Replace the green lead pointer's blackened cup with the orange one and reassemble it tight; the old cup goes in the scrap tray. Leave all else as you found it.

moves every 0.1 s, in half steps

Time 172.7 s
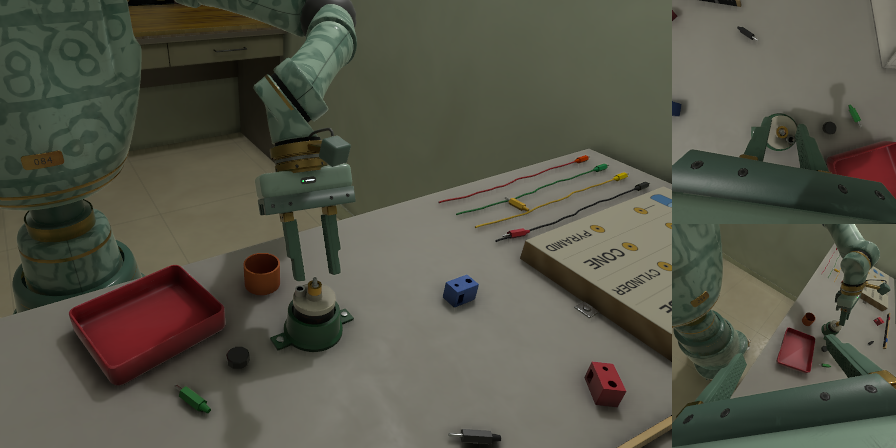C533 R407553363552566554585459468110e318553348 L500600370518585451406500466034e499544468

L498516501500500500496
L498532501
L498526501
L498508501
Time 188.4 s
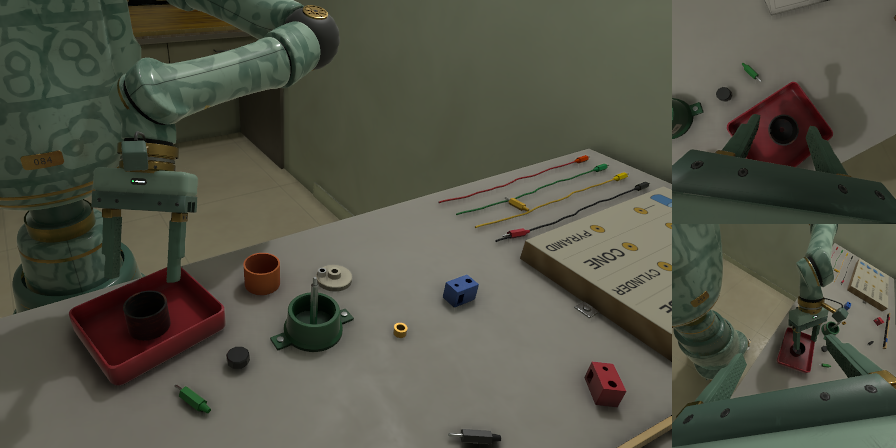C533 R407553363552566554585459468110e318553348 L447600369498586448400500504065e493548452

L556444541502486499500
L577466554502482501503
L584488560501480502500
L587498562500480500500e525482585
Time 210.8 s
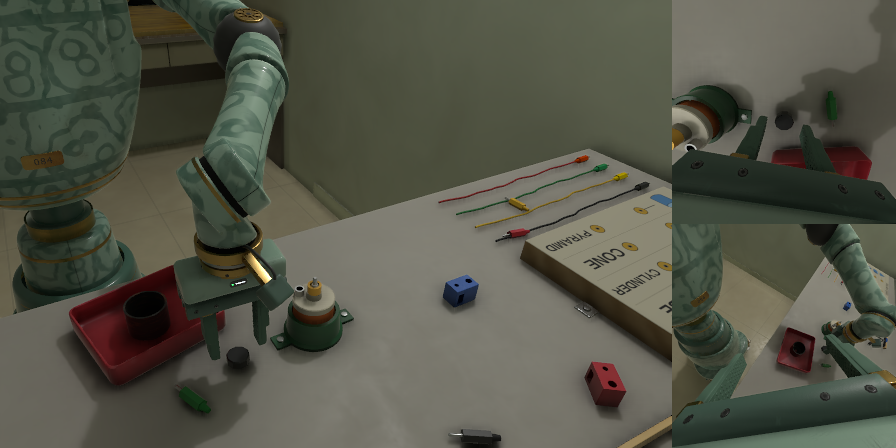C533 R407553363552566554585459468110e318553348 L477617356500600500411500454045e472546426

L498528501500518500500
L498528501500516500500
L498518501500510500500
L500506500
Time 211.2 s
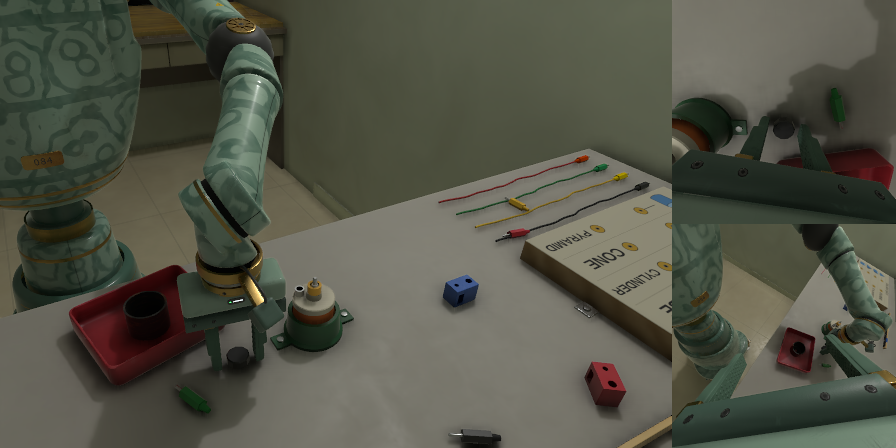C533 R407553363552566554585459468110e318553348 L477623355500600500407500464040e470549425

hold
hold
L500500500499500498460
hold
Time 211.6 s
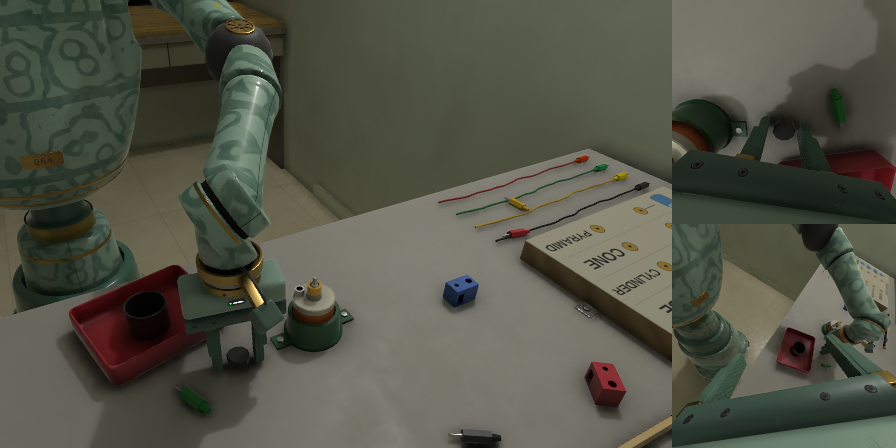C533 R407553363552566554585459468110e318553348 L477623355500600500407500464028e470549425

L499498502500500500500
hold
hold
hold
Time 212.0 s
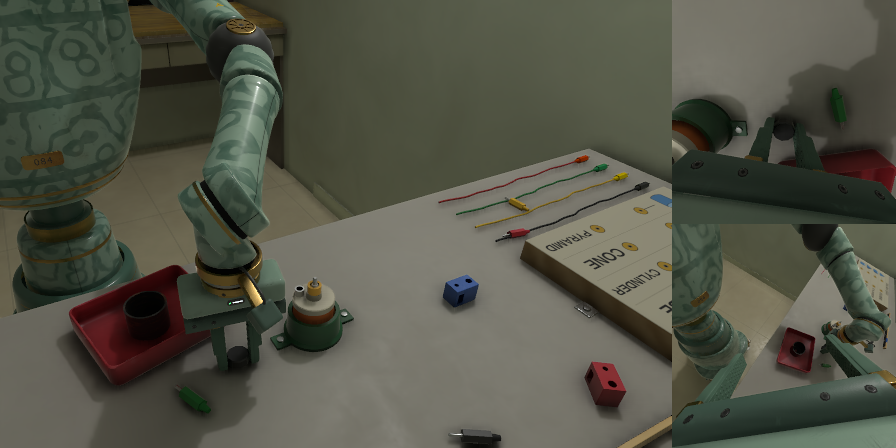C533 R407553363552566554585459468110e318553348 L477623356500600500407500464027e470549425

L500474500
L500444500
L501416502
L505400505500496500500
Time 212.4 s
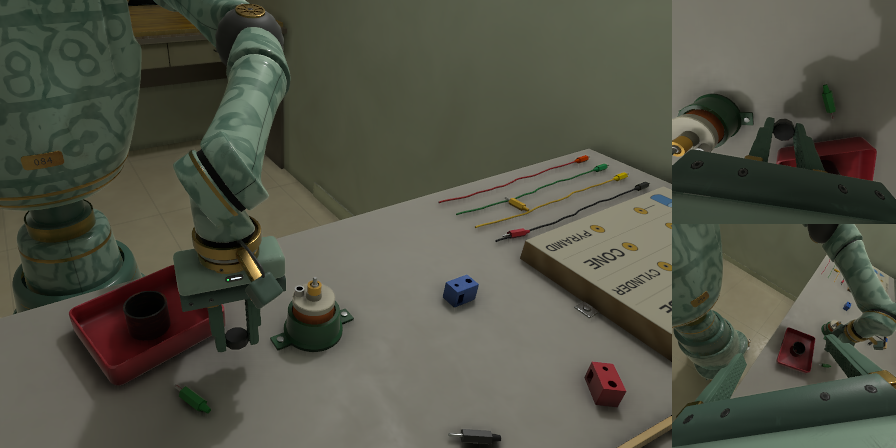C533 R407553363552566554585459468110e318553348 L477612356501600500407500464027e474543427

L521404515500486500500
L539420529501474502500
L552448538501466502500
L557474543502464499500
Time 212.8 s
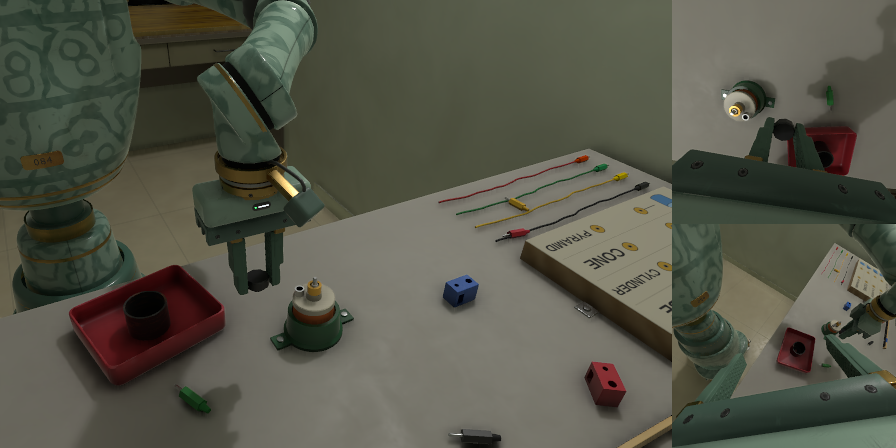C533 R407553363552566554585459468110e318553348 L485595361500600499414500448027e483533433

L557488543502462499500
L554492541500462500500
L546494533500470500500
L534494526500478500500
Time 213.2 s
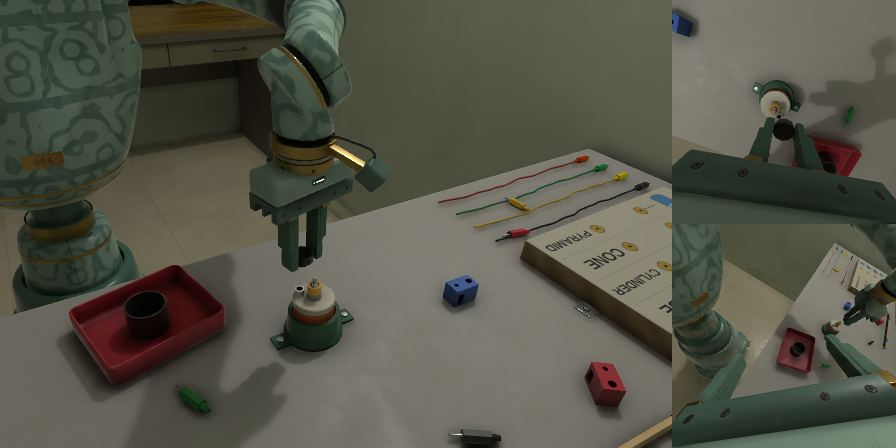C533 R407553363552566554585459468110e318553348 L495593369500600500430500429027e489532441

L518496514500488500500
hold
hold
hold
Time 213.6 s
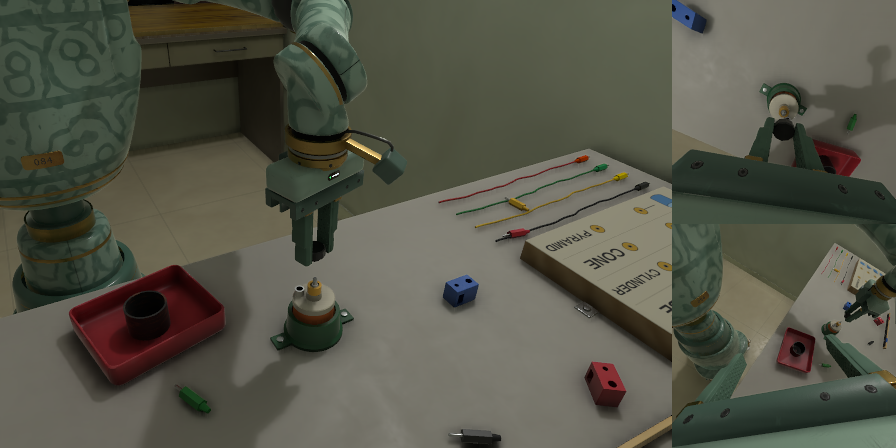C533 R407553363552566554585459468110e318553348 L499593371500600500435500424027e490532443

L500512500
L502526499
L502530499
L502528501
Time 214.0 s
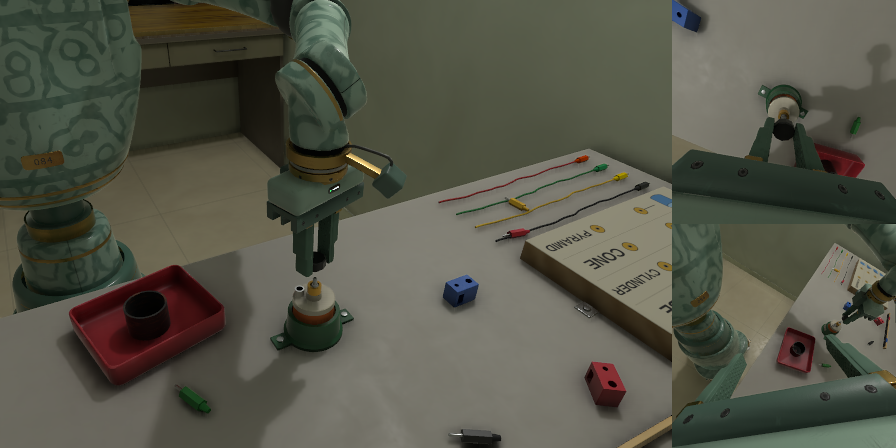C533 R407553363552566554585459468110e318553348 L499597371500600500435500424027e490535442

L502522501
L500516500
L500514500
L500512500
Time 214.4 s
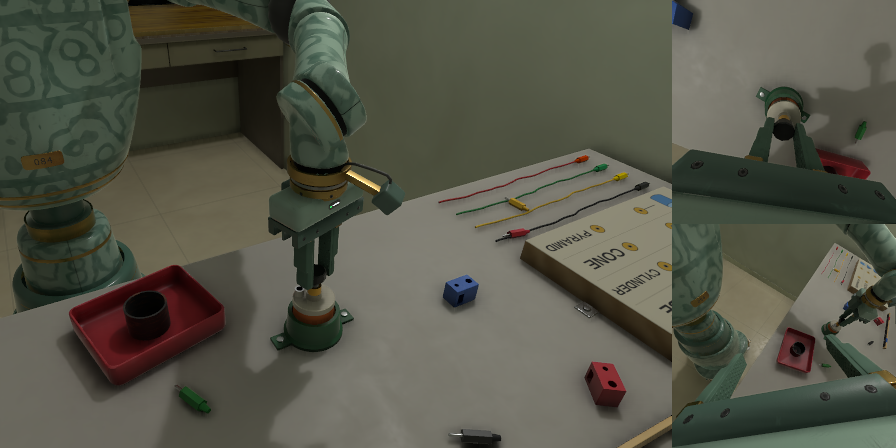C533 R407553363552566554585459468110e318553348 L500602371500600500435500424027e489537442

hold
L500502500
hold
hold
L500502500500542500500
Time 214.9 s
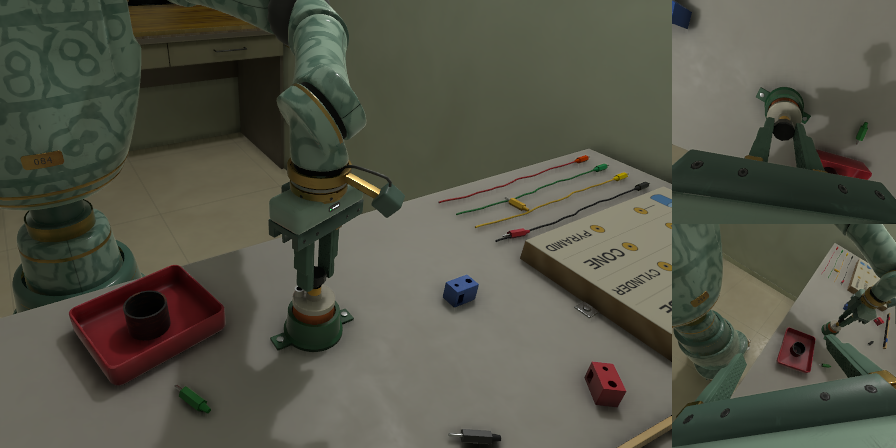C533 R407553363552566554585459468110e318553348 L500603371500600500435500424027e489537442

L500502500500586500500
L500502500500600500500
L500502500500602500500
L500502500500602500500
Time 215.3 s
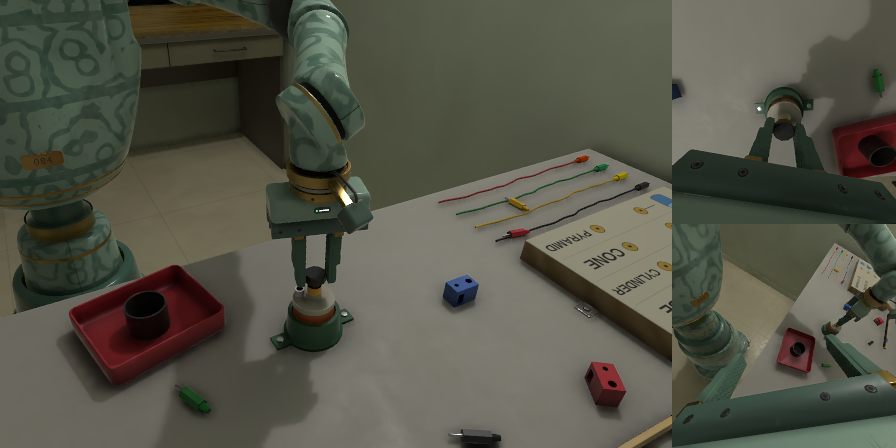C533 R407553363552566554585459468110e318553348 L499603371500600500401500484027e489535442

L500502500500602500500
L500502500501602502500
L501502502502604501500
L501502502502604499500
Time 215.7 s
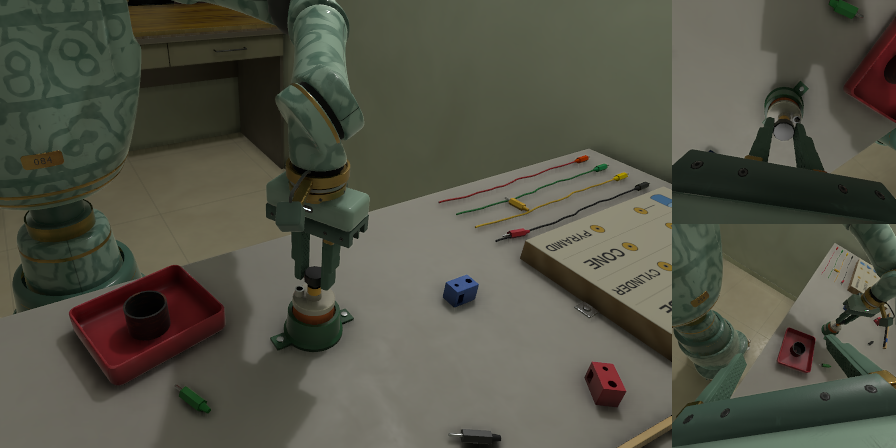C533 R407553363552566554585459468110e318553348 L499603371500600500413500549027e489533441

L501502502502602501500
L501502502502602501500
L501502502502602501500
L501502502502602501500
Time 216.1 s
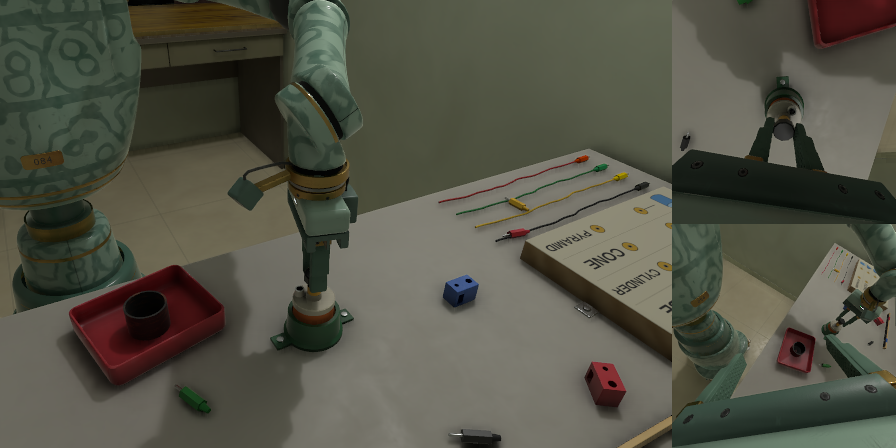C533 R407553363552566554585459468110e318553348 L499603371500600499482501598027e490532441

L501502502502602501500
L501502502504602499500
L502502501504594499500
L502502501504560499500
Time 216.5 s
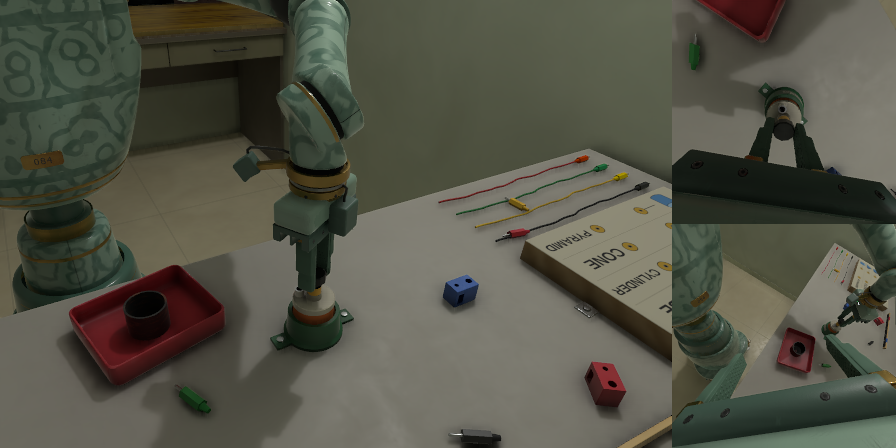C533 R407553363552566554585459468110e318553348 L499603371499600499554501584027e490530441

hold
hold
hold
L502502499503502497513
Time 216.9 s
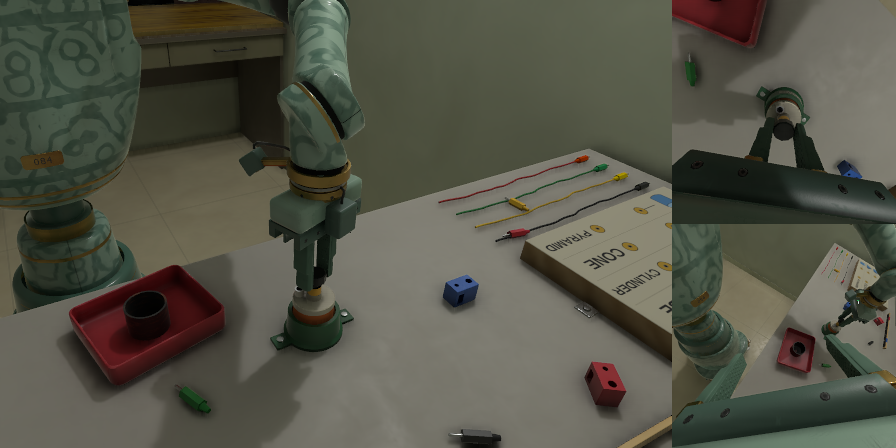C533 R407553363552566554585459468110e318553348 L499603371499600499561501579027e489530441

hold
L500502500502500499500
hold
L501498502500474500500e501508502
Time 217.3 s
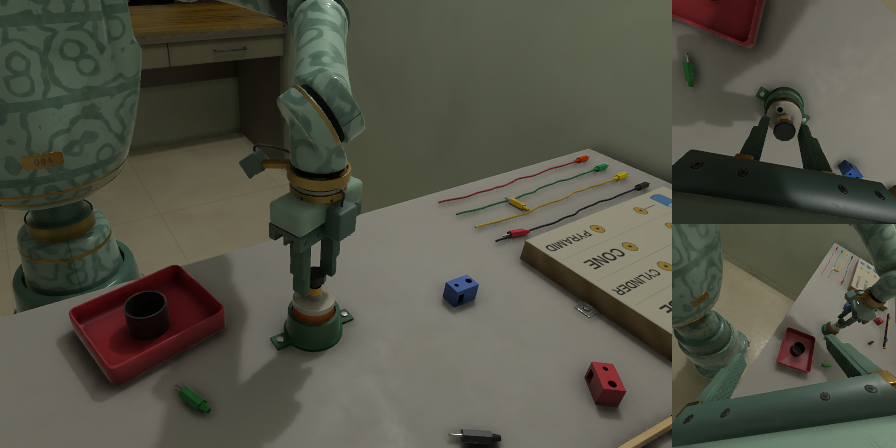C533 R407553363552566554585459468110e318553348 L499603371500600500559500581040e489530441

L501498502499432498500
L501498502501406498500
L498498501500398500500
L498500501500394500500
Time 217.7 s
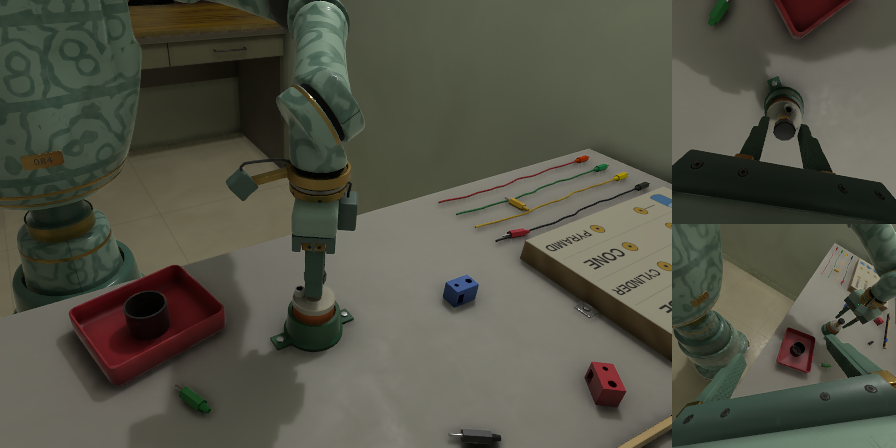C533 R407553363552566554585459468110e318553348 L499603371500600500492500600040e489532441

L501500502499392498500
L501498502499396498500
L498498501499396498500
L498500501499394498500
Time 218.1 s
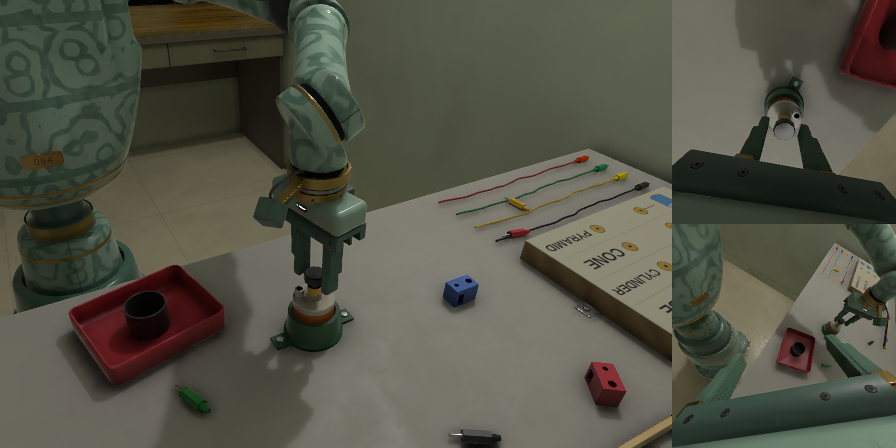C533 R407553363552566554585459468110e318553348 L500603371500600500429500571040e489533441

L498500501498394499500
L501498502498394499500
L501498502500394500500
L500500500500394500500
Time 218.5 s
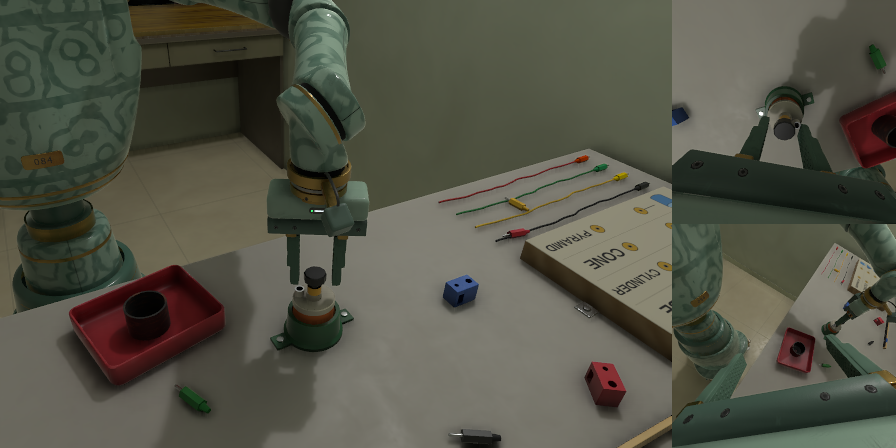C533 R407553363552566554585459468110e318553348 L500603371500600500400500497040e489535442

L498500501499396498500
L498498501499394498500e499516504
L501498502499394498500
L501500502499394498500
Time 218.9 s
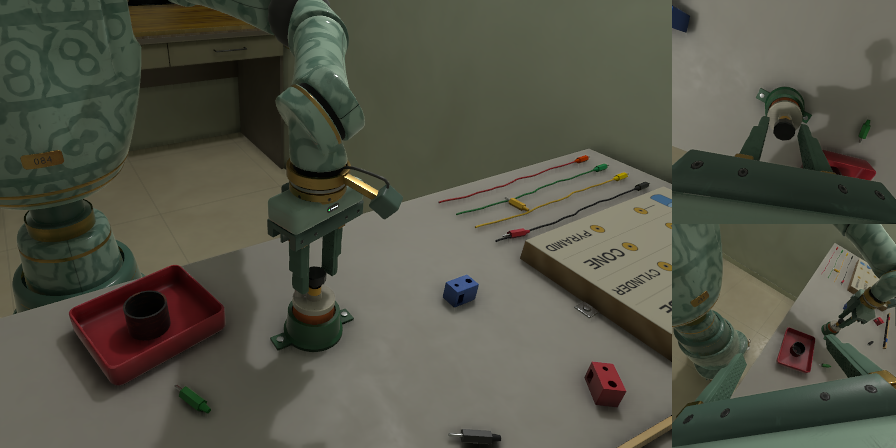C533 R407553363552566554585459468110e318553348 L500603371501600500441500420040e489538442

L498500501500394500500
L498500501500396500500
L500498500499394498500
L501498502499394498500
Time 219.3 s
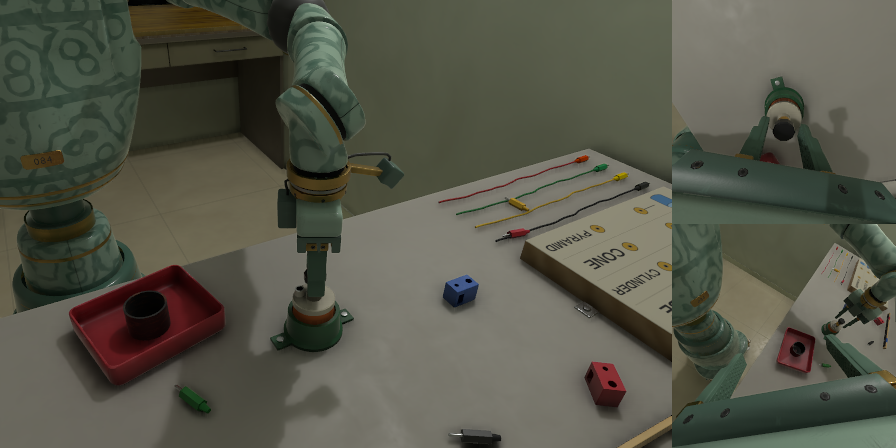C533 R407553363552566554585459468110e318553348 L500603371500600500518500402040e489540442

L499500502499396498500
L498500501499396498500
L498498501500394500500
L500498500500394500500
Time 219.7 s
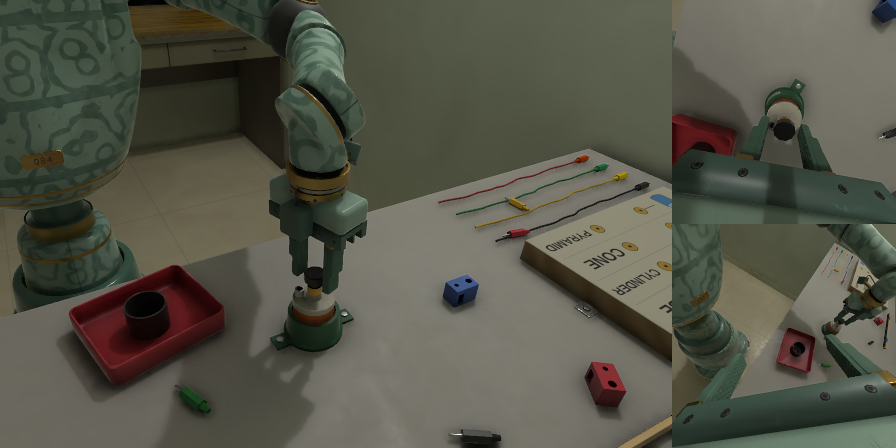C533 R407553363552566554585459468110e318553348 L500603371500600500583500444040e488543442

L500500500499396498500
L498500501499394498500
L499498502500396500500
L501498502500420500500
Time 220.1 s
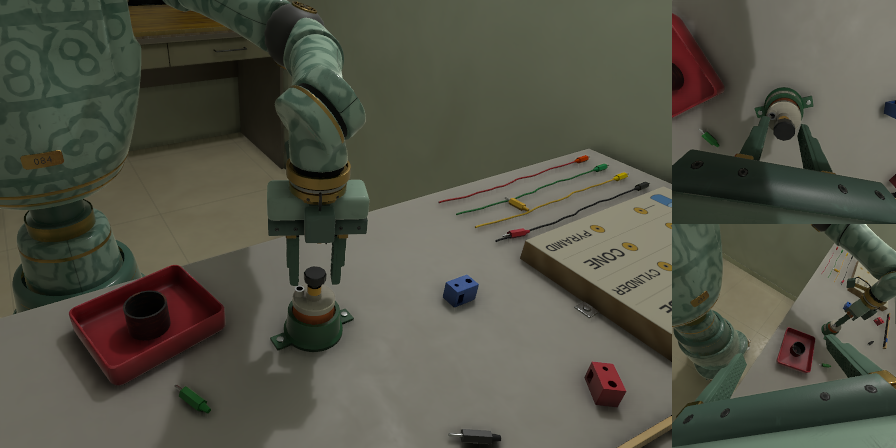C533 R407553363552566554585459468110e318553348 L499603371500600500598500519040e488545442

L501500502500462500500
hold
hold
L498498501500500500460
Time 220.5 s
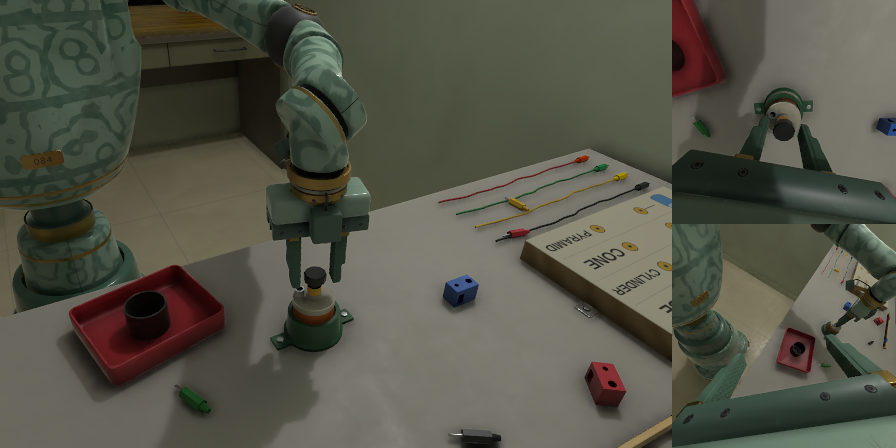C533 R407553363552566554585459468110e318553348 L500603371500600500596500528040e488546442

hold
hold
hold
L500500500500524500500
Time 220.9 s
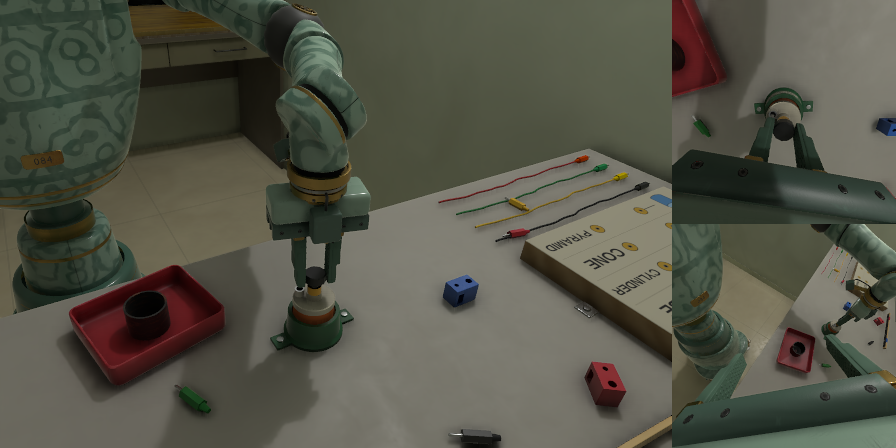C533 R407553363552566554585459468110e318553348 L500603371500600500597500526027e488546442

L500500500500568500500
L500500500500596500500
L500500500500604500500
L500500500500604500500
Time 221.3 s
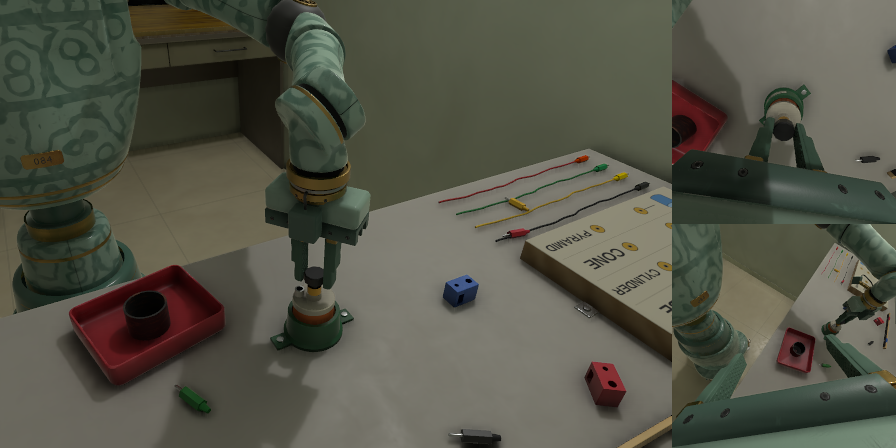C533 R407553363552566554585459468110e318553348 L500603371500600500590500456027e488543442

L500500500501604502500
L500498500501606502500
L500498500501604502500
L500498500501604502500
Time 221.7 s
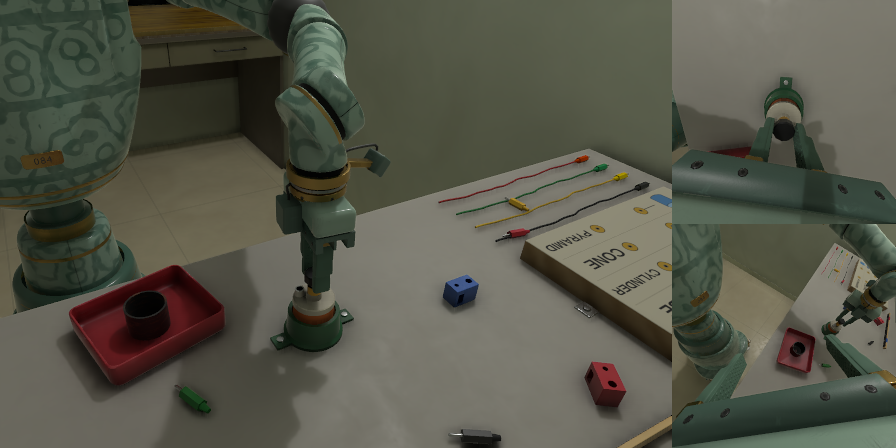C533 R407553363552566554585459468110e318553348 L500603371501600500540500408027e489541442

L500498500501606502500e499496498
L500498500502606501500
L500498500502604501500
L500498500502606501500
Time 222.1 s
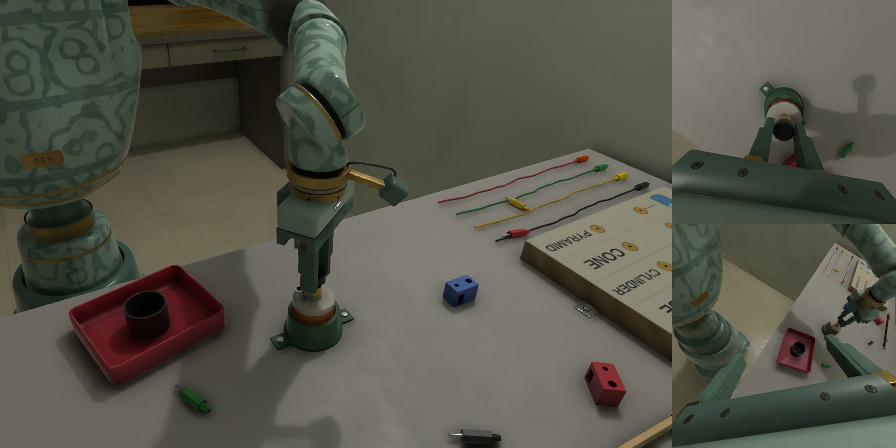C533 R407553363552566554585459468110e318553348 L500603371500600499461499408027e489539442

L500498500502606501500
L500498500502604499500
L500498500502606499500
L500498500502606499500
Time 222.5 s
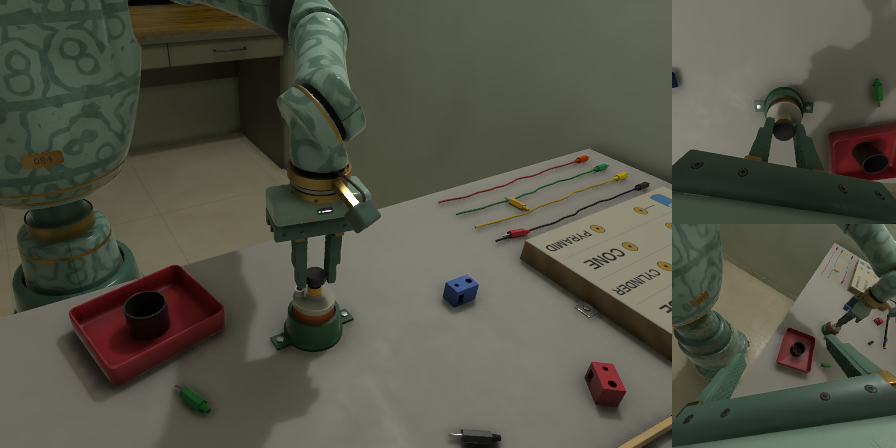C533 R407553363552566554585459468110e318553348 L499603371500600500403500474027e489536442

L500498500502604499500
L500498500500606500500
L500498500500606500500
L500498500502606499500
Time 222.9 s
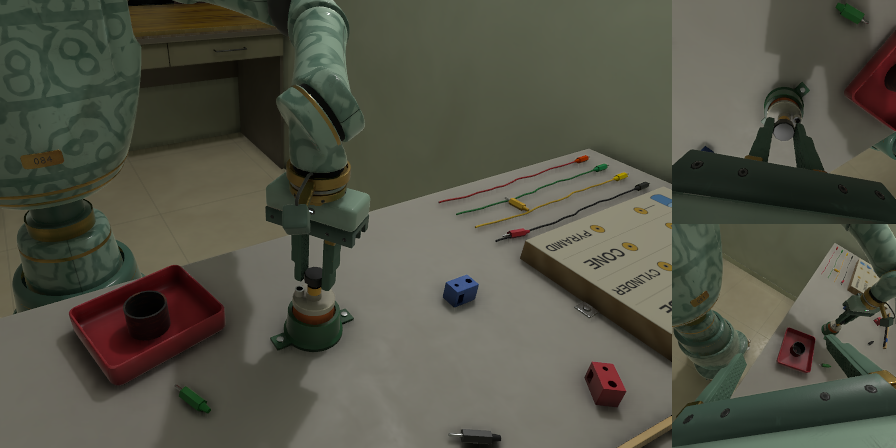C533 R407553363552566554585459468110e318553348 L499603371500600500414500552027e489534441

L500498500500606500500
L500498500500606500500
L500498500502604499500
L500498500502604499500
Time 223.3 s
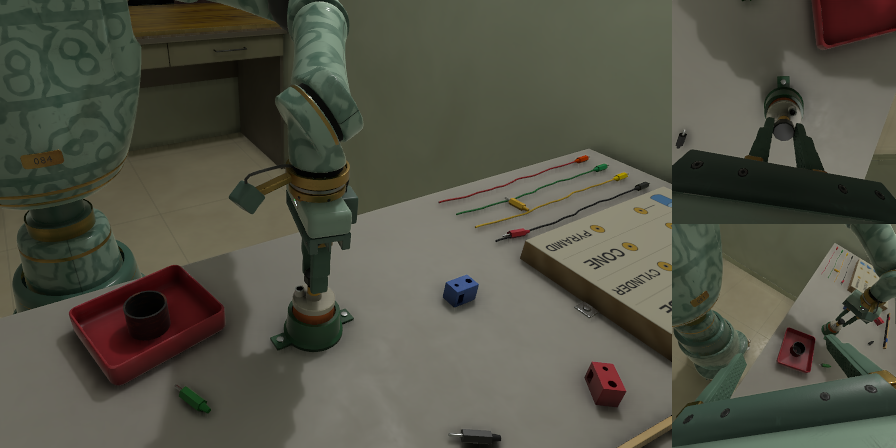C533 R407553363552566554585459468110e318553348 L499603371500600500478500598027e489532441

L500498500501604502500
L500498500502606501500
L500498500502606499500
L500498500502582499500
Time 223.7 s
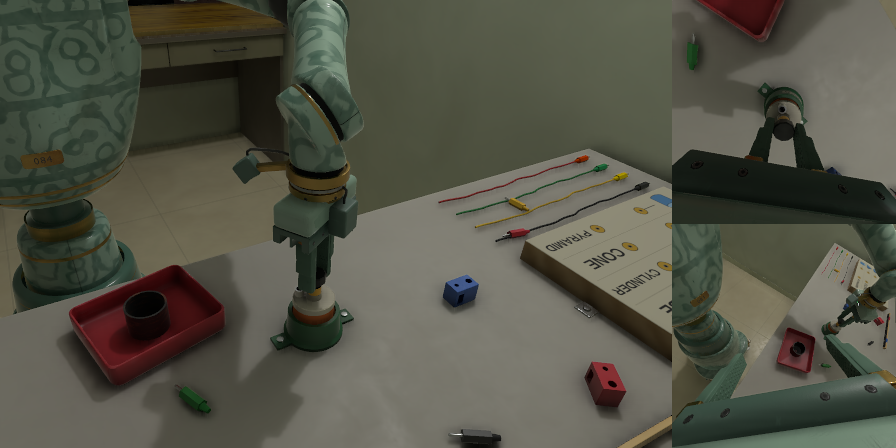C533 R407553363552566554585459468110e318553348 L499603371500600499553501585027e489531441

L500498500502540499500
hold
hold
L500498500502498499513
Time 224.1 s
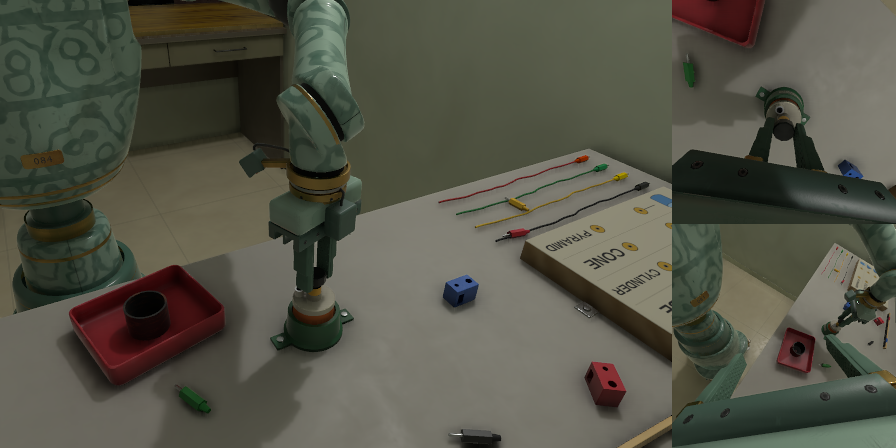C533 R407553363552566554585459468110e318553348 L499603371500600499562501579033e489530441

hold
hold
hold
L501498502500492500500
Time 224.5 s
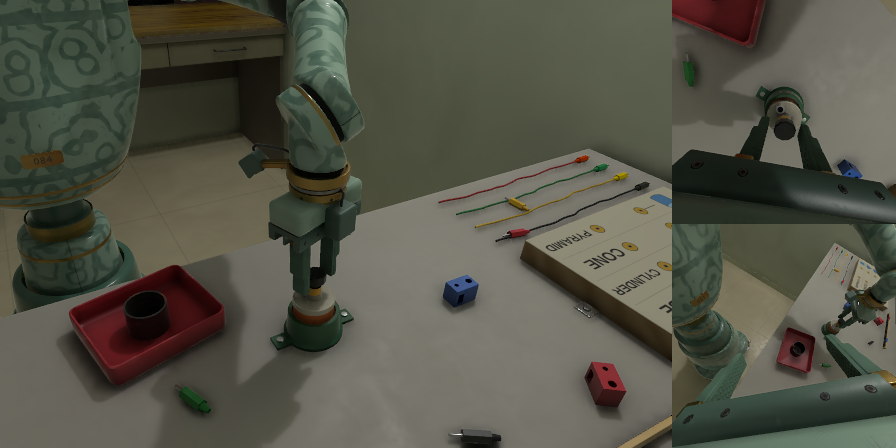C533 R407553363552566554585459468110e318553348 L499603371500600500561500579040e489530440

L501500502500456500500
L499500502499416498500
L498500501499398498500e502512506
L500500500500394500500
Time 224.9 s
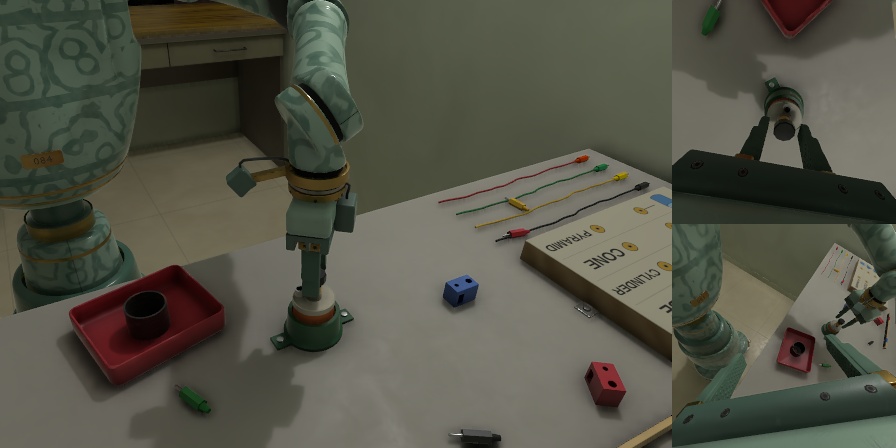C533 R407553363552566554585459468110e318553348 L499603371500600500502500600040e489532441

L501500502500392500500
L499498502499396498500
L498498501499396498500
L500498500499396498500
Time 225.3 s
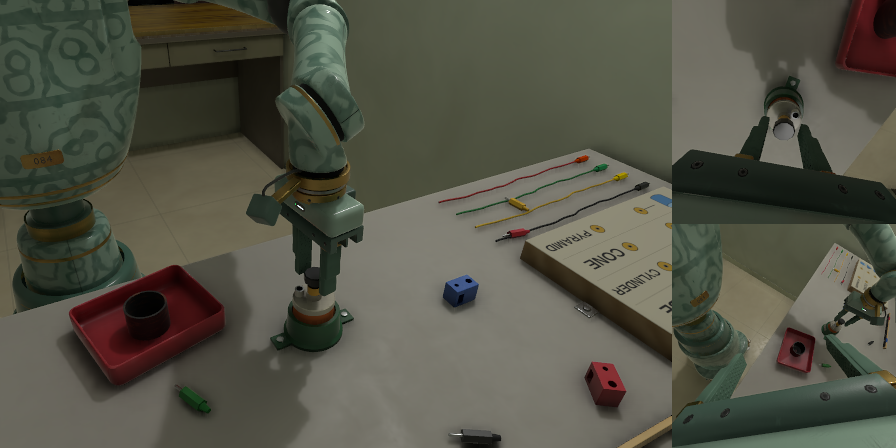C533 R407553363552566554585459468110e318553348 L499603371500600500437500577040e489533441

L500500500499394498500
L500500500498396499500
L498498501498396501500
L499498502500394500500
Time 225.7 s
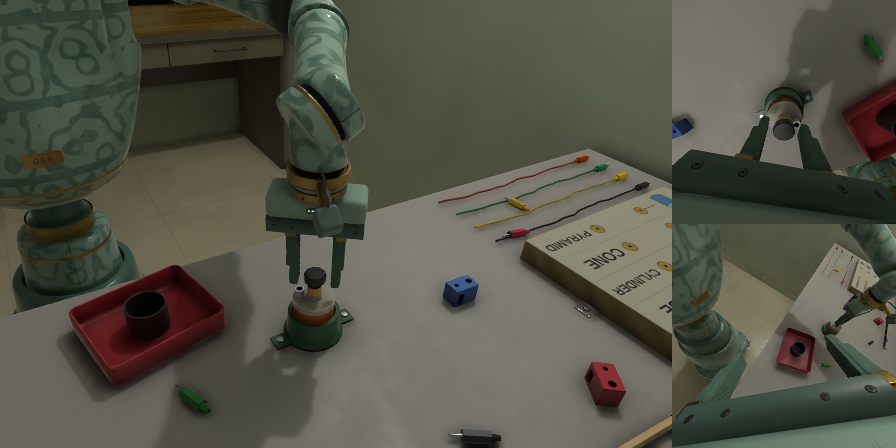C533 R407553363552566554585459468110e318553348 L499603371500600500400500497040e489535442

L499500502499394498500
L500500500499396498500
L500498500500394500500
L501500502500394500500
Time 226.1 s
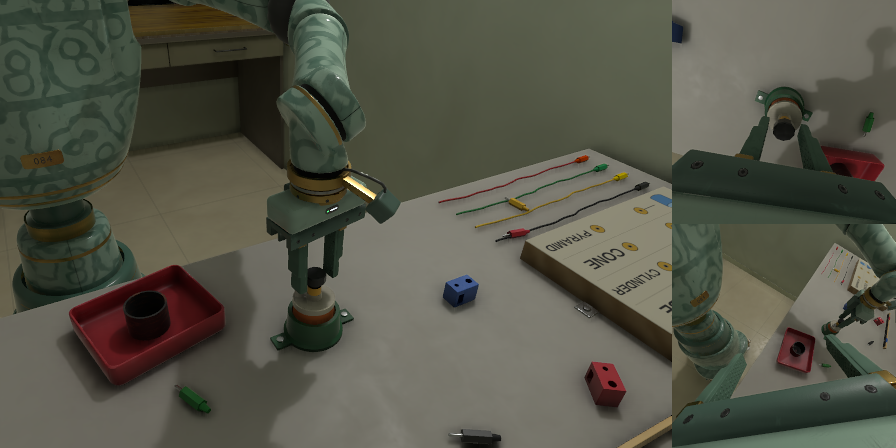C533 R407553363552566554585459468110e318553348 L500603371500600500426500433040e489537442

L498500501499396498500
L498498501499394498500e499518502
L498498501499396498500
L501500502500394500500
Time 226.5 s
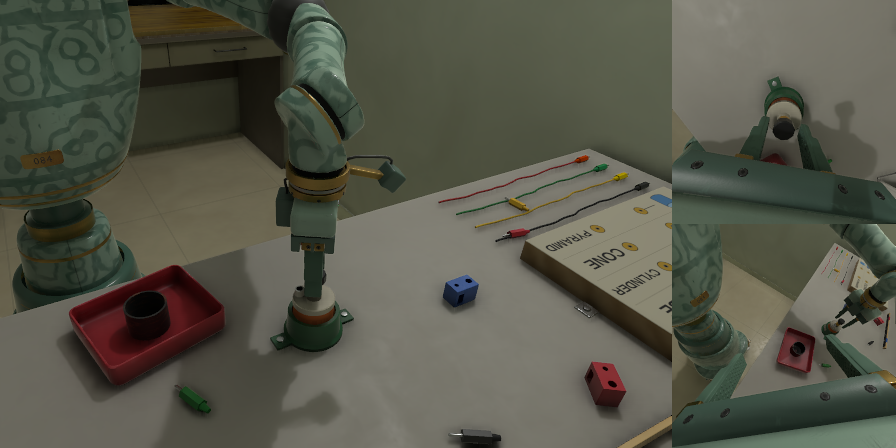C533 R407553363552566554585459468110e318553348 L499603371500600500506500400040e489540442

L501500502500394500500
L498498501499394498500
L498500501499394498500
L500500500500396500500
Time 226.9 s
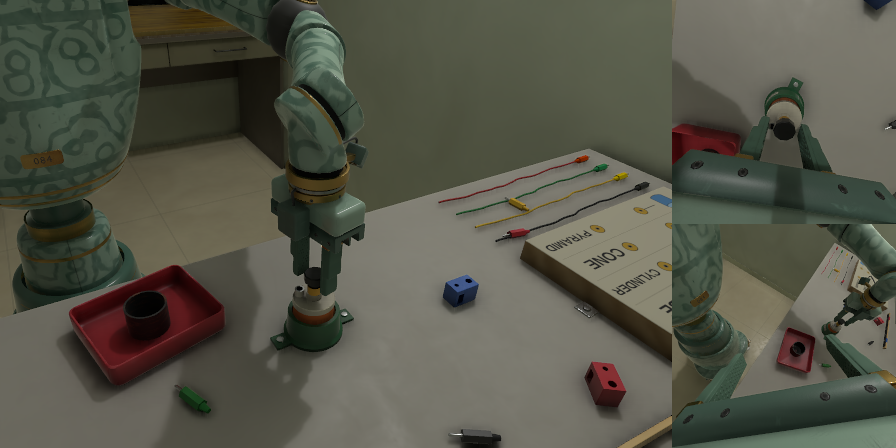C533 R407553363552566554585459468110e318553348 L499603371500600500577500436040e488543443

L500498500500396500500
L499500502500394500500
L499500502499394498500
L499498502499402498500
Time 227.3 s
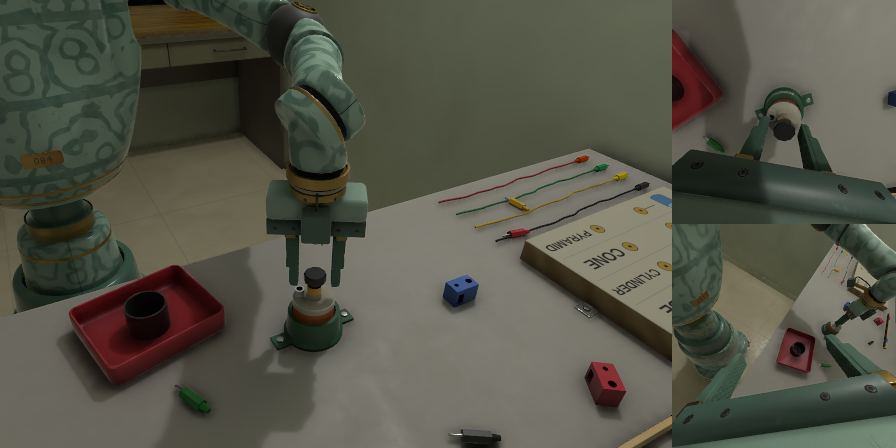C533 R407553363552566554585459468110e318553348 L499603371500600500599500511040e488545443

L500498500500440500500
L500500500500480500500
hold
L501498502500500500460
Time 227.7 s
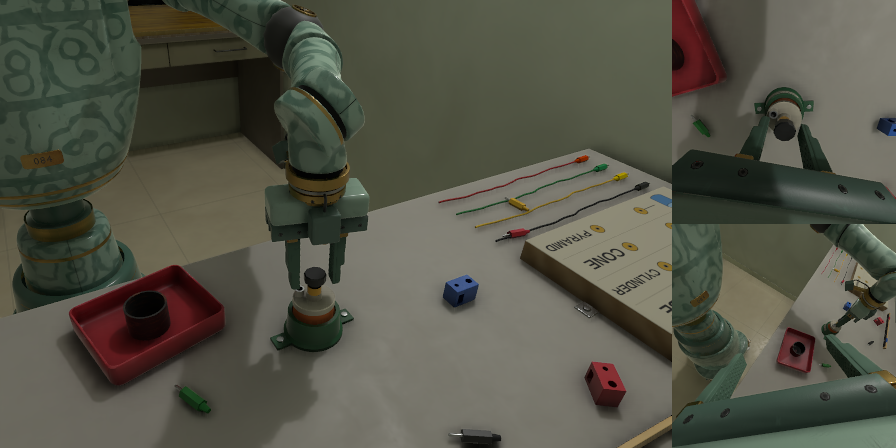C533 R407553363552566554585459468110e318553348 L499603371500600500596500528040e487546443

hold
hold
hold
L498498501500508500500
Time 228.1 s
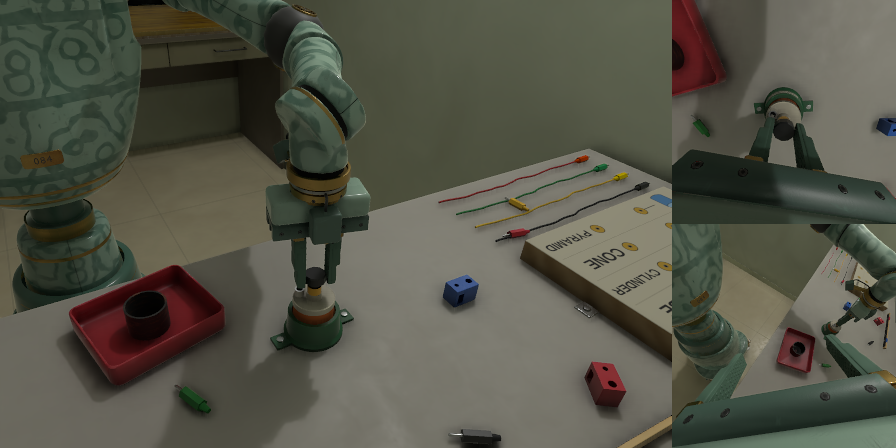C533 R407553363552566554585459468110e318553348 L500603371500600500596500528027e487546442

L498498501500546500500
L498498501500586500500
L500498500500602500500
L501498502501604502500
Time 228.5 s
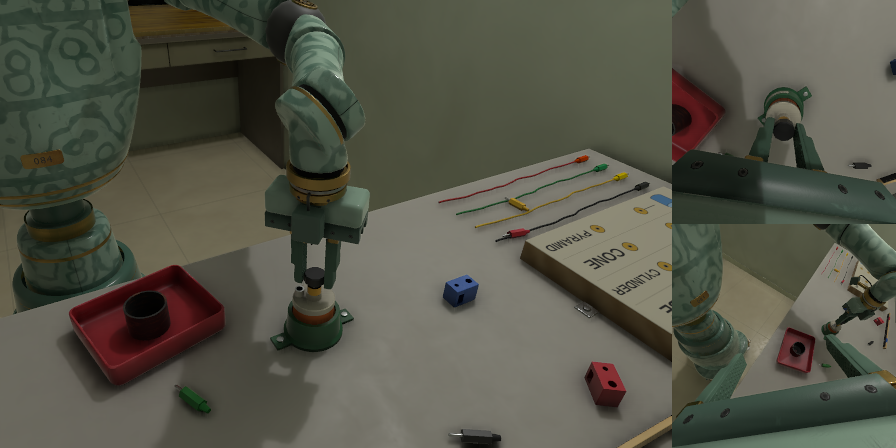C533 R407553363552566554585459468110e318553348 L500603371500600500594500465027e488544443

L501498502501604502500
L501498502500606500500
L500498500501606502500
L500498500502606501500
